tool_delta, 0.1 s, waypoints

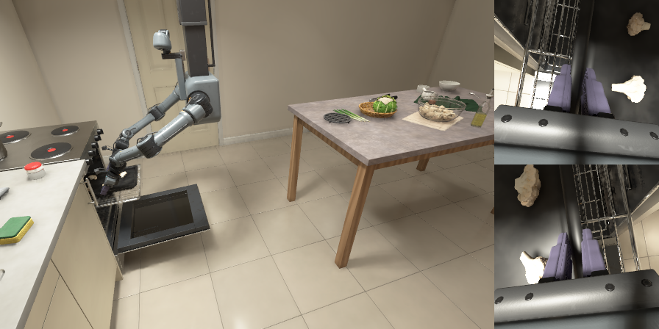R -959 938 1503, -56 80 -22, -32 3 95, 18. L -876 938 1255, -57 80 -16, -32 -3 95, 18. Base. Camera 1542, -1 52 86, 100 1 0

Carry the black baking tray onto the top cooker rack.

R504500518499500499482 L502499518503502501482 B500500500
